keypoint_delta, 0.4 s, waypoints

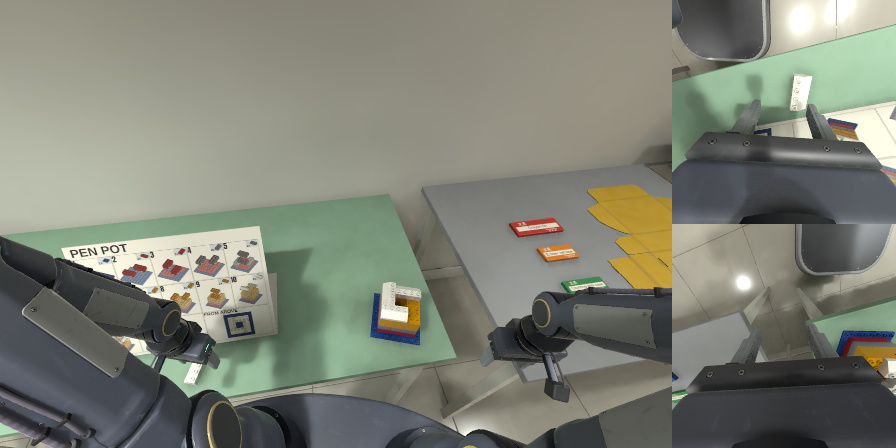R 353 644 193, 0 100 0, -100 0 6, 66. L -309 689 208, 1 100 1, -99 1 16, 66. Base. Camera 759, 0 74 67, 100 0 0

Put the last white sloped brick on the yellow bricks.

R500500501501501499501501499 L469528491498500499498500497 B500500501
